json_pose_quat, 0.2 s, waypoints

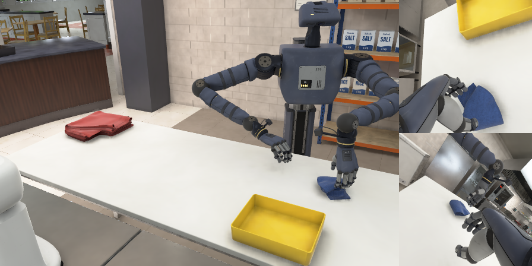R 410 -146 57, 31 35 -88, 59 65 47, 38, tips 15 20 124, 21 73 126, 4 73 125, -13 74 122, -28 76 109. L 588 28 83, -46 -3 -89, -88 -6 46, 63, tips 15 -8 125, 21 -86 125, 4 -86 125, -12 -86 121, -28 -88 109. Base. Camera 1762 -345 783, -91 -12 -41, -11 99 -4
{"right": {"position": [0.410, -0.146, 0.057], "rotation": [0.085, 0.349, 0.906, 0.226], "gripper": 0.038, "thumb": [0.015, 0.020, 0.124], "index": [0.021, 0.073, 0.126], "middle": [0.004, 0.073, 0.125], "ring": [-0.013, 0.074, 0.122], "little": [-0.028, 0.076, 0.109]}, "left": {"position": [0.588, 0.028, 0.083], "rotation": [0.174, 0.711, -0.662, -0.164], "gripper": 0.063, "thumb": [0.015, -0.008, 0.125], "index": [0.021, -0.086, 0.125], "middle": [0.004, -0.086, 0.125], "ring": [-0.012, -0.086, 0.121], "little": [-0.028, -0.088, 0.109]}, "base": [0.000, 0.000, 0.000]}

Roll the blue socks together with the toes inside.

{"right": {"thumb": [0.015, 0.021, 0.125], "middle": [0.004, 0.074, 0.125]}, "left": {"position": [0.584, 0.028, 0.088], "rotation": [0.150, 0.713, -0.671, -0.138], "thumb": [0.015, -0.008, 0.124], "little": [-0.027, -0.088, 0.109]}}
